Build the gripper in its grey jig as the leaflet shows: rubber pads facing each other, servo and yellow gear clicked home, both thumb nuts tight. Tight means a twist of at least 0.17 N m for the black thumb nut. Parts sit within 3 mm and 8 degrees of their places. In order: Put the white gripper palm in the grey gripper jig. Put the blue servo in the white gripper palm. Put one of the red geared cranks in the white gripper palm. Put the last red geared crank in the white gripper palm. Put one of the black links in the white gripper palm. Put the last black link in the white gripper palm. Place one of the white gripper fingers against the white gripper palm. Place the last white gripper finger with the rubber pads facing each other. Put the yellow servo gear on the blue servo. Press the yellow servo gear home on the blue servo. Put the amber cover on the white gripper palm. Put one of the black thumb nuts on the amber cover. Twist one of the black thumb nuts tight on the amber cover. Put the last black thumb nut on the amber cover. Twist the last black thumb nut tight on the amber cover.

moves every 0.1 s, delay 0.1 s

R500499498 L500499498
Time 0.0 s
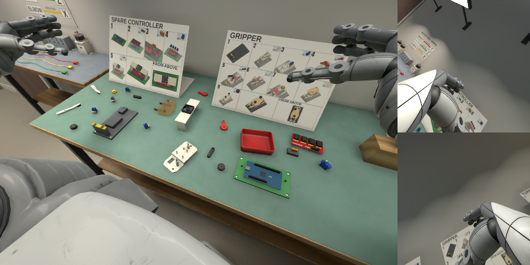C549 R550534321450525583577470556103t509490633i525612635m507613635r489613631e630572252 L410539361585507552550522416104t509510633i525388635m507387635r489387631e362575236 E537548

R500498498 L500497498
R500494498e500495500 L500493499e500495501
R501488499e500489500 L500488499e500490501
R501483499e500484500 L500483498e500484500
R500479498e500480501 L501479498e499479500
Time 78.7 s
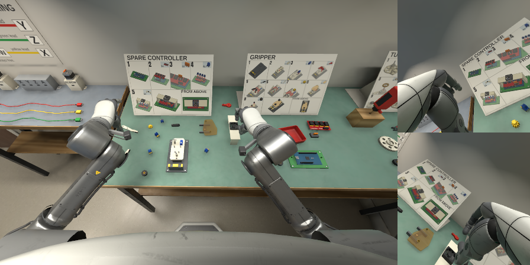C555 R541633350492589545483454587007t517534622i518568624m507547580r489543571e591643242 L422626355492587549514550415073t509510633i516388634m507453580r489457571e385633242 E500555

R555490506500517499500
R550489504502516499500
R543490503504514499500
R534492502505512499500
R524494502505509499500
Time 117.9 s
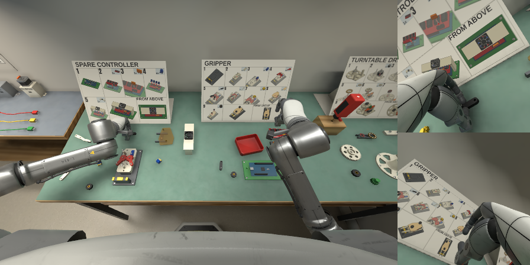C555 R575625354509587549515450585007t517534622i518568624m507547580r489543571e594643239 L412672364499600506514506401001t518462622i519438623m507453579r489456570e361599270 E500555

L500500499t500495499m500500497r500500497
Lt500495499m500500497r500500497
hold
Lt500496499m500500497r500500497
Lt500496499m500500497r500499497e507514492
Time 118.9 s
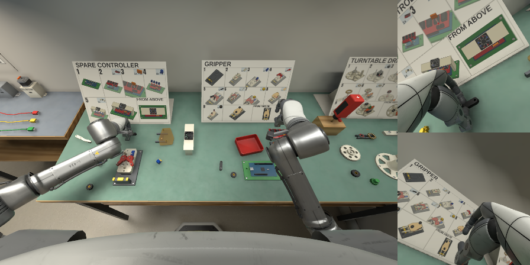C555 R575626354509587549515450585007t517534622i518568624m507547580r489543571e594643239 L412673364500600506514506401001t518462622i519438623m507452570r489455562e370617260 E500555

Le535539483
L500500499e539537485
Le543535487
Le545532490
L500493499e531520496
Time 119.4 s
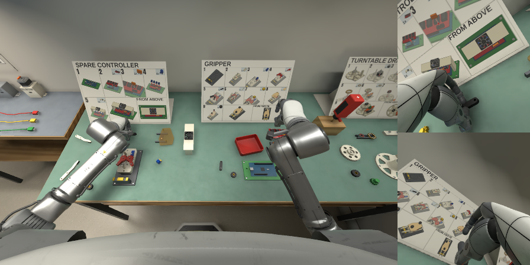C555 R575626354509587549515450585007t517534622i518568624m507547580r489543571e594643239 L412673364500600506513506401001t518462622i519438623m507452570r489455562e385632253 E500555

L500484498
L500470495501497501500
L501458490501495500500
L502449484502492500500
L502444478502489500500
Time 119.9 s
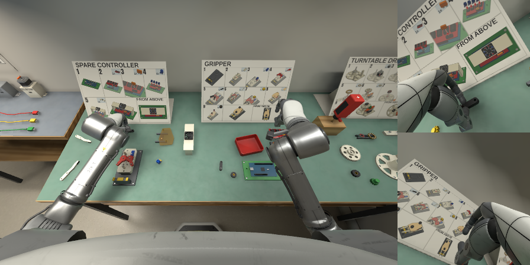C555 R575626354509587549515450585007t517534622i518568624m507547580r489543571e594643239 L412659362499600507518507402001t518462622i519438624m507452570r489455562e392636252 E500555

L503448469503484500500
L504455460503480500500
L505472450503475500500
L506488442502470499500e530517478
L506501439499468498500e540519475
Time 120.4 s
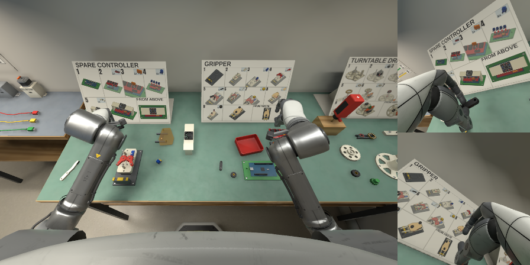C555 R575626354509587549515450585007t517534622i518568624m507547580r489543571e594643239 L413638342497599513551513415001t518462622i519438624m507452570r489455562e401642244 E500555

L506509441495469497500e545517477
L505520450493473497500
L504531460492478498500
L502536472493485498500
L501536484495492499500
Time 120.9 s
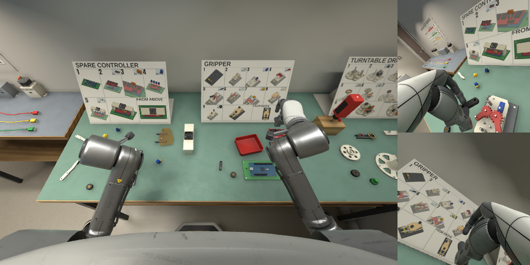C555 R575626354509587549515450585007t517534622i518568624m507547580r489543571e593643239 L415646318497600506583506445001t518462622i519438624m507452570r489455562e417647233 E500555

L500528493e503499483
L500521497499499500500e499499488
L499511498
hold
hold
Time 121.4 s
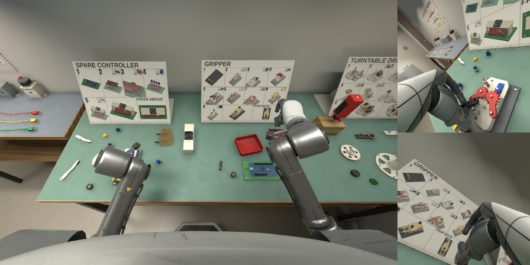C555 R575626354509587549515450585007t517534622i518568624m507547580r489543571e594643239 L415659314498600501587503451001t518462622i519438624m507452570r489455562e420647224 E500555

L500499499
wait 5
L499500499
hold
hold
hold
L500499500498500502500
L500498500496499504500
L500499500496499503500
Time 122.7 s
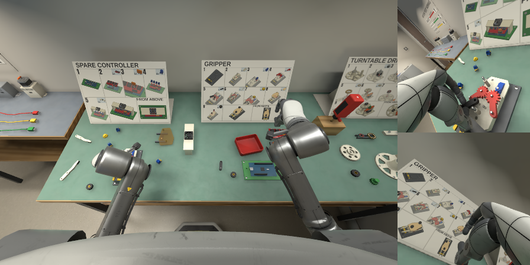C555 R575626354509587549515450585007t517534622i518568624m507547580r489543571e594643239 L415659314495600498587504452001t518462622i519438624m507452570r489455562e420648226 E500555

L500501500497500502500
L500503499
L499503498
L499503498
L499502499
